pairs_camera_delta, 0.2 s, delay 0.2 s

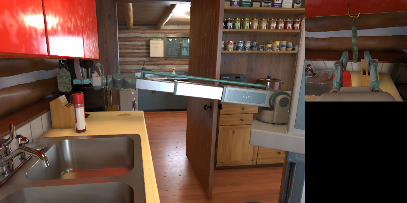R -420 -112 1074, -98 3 -18, -18 -20 96, 45. Base. Camera 1300, 0 -98 -20

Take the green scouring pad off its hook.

position x=-51 y=+5 z=-8 rotation rx=+0.2 ry=+0.2 rz=-0.7
